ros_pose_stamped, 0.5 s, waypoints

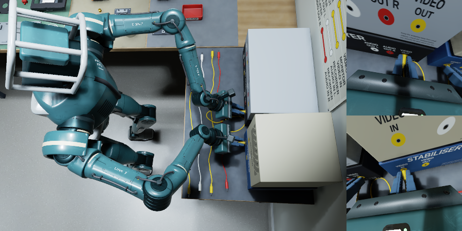R 617 -117 51, 77 2 -64, 2 -100 0, 11. L 623 17 52, 77 -2 -64, -1 -100 1, 11. Base. Camera 481 -385 1239, -11 30 -95, 99 4 -10
right_pose: {position: {x: 0.6171, y: -0.1175, z: 0.0506}, orientation: {x: -0.906, y: -0.007, z: -0.424, w: 0.006}}
right_gripper: {position: 0.0106}
left_pose: {position: {x: 0.6227, y: 0.0167, z: 0.0522}, orientation: {x: 0.905, y: -0.005, z: 0.426, w: 0.006}}
left_gripper: {position: 0.0106}
base: {forward: 0.0000, left: 0.0000, turn_left: 0.000}

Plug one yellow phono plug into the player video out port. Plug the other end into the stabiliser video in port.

right_pose: {position: {x: 0.6324, y: -0.1174, z: 0.0512}, orientation: {x: -0.897, y: -0.007, z: -0.441, w: 0.009}}
right_gripper: {position: 0.0000}
left_pose: {position: {x: 0.6219, y: 0.0173, z: 0.0523}, orientation: {x: 0.905, y: -0.005, z: 0.425, w: 0.005}}
left_gripper: {position: 0.0000}
base: {forward: -0.0006, left: 0.0000, turn_left: 0.000}
